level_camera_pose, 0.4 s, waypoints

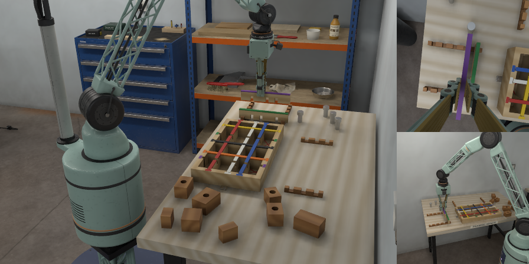R 249 711 1861, 1 100 1, -34 1 -94, 11. Base. Camera 1682, -2 44 90, 100 4 0
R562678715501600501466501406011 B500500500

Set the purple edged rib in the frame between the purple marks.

R547677675500600500466500406000
